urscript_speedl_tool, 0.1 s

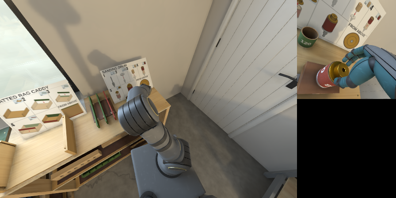R -36 586 504, 0 100 0, -3 0 100, 41, tips 13 13 105, 21 66 105, 6 65 105. Base. Camera 727, 0 77 64, 100 0 0

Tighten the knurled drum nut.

speedl(in_tool([0.002, -0.002, -0.010, 0.00, -0.01, -1.42]), a=5)
rq_move(126)
set_thumb([0.000, 0.000, 0.000])
set_index([0.000, 0.000, 0.000])
set_middle([0.000, 0.000, 0.000])
set_base([0.000, 0.000, 0.00])
